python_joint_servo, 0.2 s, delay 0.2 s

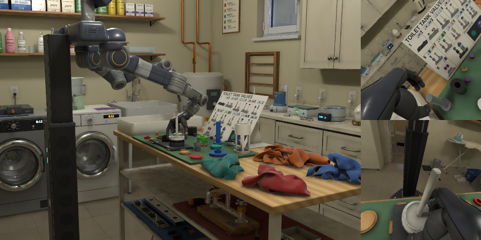R joints -2 68 -90 29 103 -107 -109, 443 -77 70, -21 -35 -91, -86 51 0, 51, tips 15 2 124, 15 91 125, 6 45 62, -10 43 56, -22 42 51. L joints 36 68 -54 55 59 -68 -14, 681 278 216, 0 0 -100, -94 35 0, 40, tips 15 -20 124, 23 -74 125, 6 -74 125, -10 -40 66, -21 -39 59. Torso joints 703. Base. Camera -468 -1840 451, 46 87 -15, 88 -47 0
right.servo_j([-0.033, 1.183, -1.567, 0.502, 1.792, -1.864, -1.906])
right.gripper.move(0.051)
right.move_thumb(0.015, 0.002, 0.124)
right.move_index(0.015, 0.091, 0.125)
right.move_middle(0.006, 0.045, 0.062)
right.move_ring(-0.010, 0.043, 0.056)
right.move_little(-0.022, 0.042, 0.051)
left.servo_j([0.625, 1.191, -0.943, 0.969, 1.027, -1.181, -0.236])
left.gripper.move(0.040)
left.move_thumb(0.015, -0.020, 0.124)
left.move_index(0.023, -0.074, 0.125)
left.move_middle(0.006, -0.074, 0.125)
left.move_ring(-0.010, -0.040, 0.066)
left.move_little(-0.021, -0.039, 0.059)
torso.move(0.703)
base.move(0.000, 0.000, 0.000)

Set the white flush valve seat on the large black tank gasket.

right.servo_j([0.341, 1.087, -1.480, 0.823, 1.859, -1.573, -1.328])
right.gripper.move(0.036)
right.move_thumb(0.016, 0.015, 0.125)
right.move_index(0.016, 0.077, 0.126)
right.move_middle(0.006, 0.044, 0.063)
right.move_little(-0.021, 0.042, 0.051)
left.servo_j([0.625, 1.190, -0.943, 0.970, 1.026, -1.182, -0.234])
left.move_thumb(0.015, -0.019, 0.124)
left.move_middle(0.007, -0.074, 0.125)
